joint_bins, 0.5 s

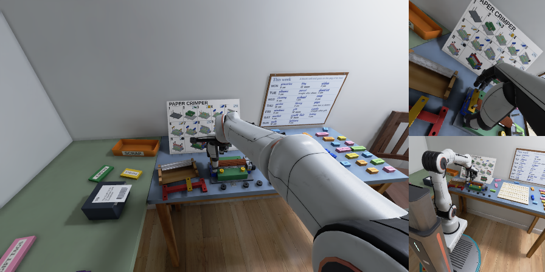R joints -4 -10 118 -14 40 -3, 575 47 81, 0 1 -100, 100 -1 0, 84, tips 21 14 176, 34 119 177, 9 120 177, -14 58 93, -30 55 84. Torso joints 290. Base. Camera 29 147 577, 84 -9 -54, -11 -99 0

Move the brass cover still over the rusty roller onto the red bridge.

126 129 127 123 129 132 124 129 135 128 128 121 128 128 122 128 128 128 128 128 128 128 128 128 128 128
